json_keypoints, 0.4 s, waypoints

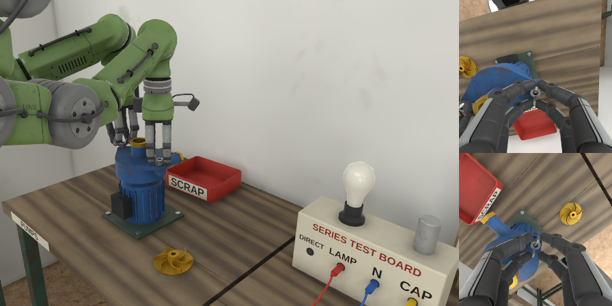R 441 -73 198, 0 0 -100, -69 -72 0, 10, tips 19 -11 146, 18 15 148, -18 11 147, -18 -15 148. L 447 71 197, 0 0 -100, 28 96 1, 0, tips 18 10 145, 18 -7 145, -18 -9 146, -18 7 145. Base. Camera -141 -732 576, 73 57 -39, 63 -78 4
{"right": {"points": [441.8, -72.8, 317.9, 451.6, -61.8, 197.9, 430.9, -83.4, 197.9], "thumb": [18.6, -11.4, 146.5], "index": [18.4, 14.5, 148.0], "middle": [-18.4, 10.8, 146.8], "ring": [-18.4, -14.5, 148.3]}, "left": {"points": [446.2, 70.8, 317.0, 449.5, 81.1, 197.0, 443.7, 61.6, 196.9], "thumb": [18.5, 9.7, 145.4], "index": [18.4, -6.7, 144.9], "middle": [-18.4, -9.5, 145.8], "ring": [-18.4, 6.8, 144.7]}, "base": [0.0, 0.0, 0.000]}

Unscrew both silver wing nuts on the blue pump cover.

{"right": {"points": [440.9, -73.0, 317.3, 440.3, -58.1, 197.4, 441.6, -87.5, 197.3], "thumb": [18.6, -13.4, 146.5], "index": [18.4, 11.6, 147.6], "middle": [-18.4, 12.9, 146.8], "ring": [-18.4, -11.9, 146.6]}, "left": {"points": [447.9, 70.8, 316.4, 442.2, 80.7, 196.4, 453.3, 61.6, 196.4], "thumb": [18.5, 10.7, 145.4], "index": [18.4, -7.8, 145.0], "middle": [-18.4, -10.5, 145.7], "ring": [-18.4, 7.9, 144.7]}, "base": [-0.2, 0.1, 0.000]}
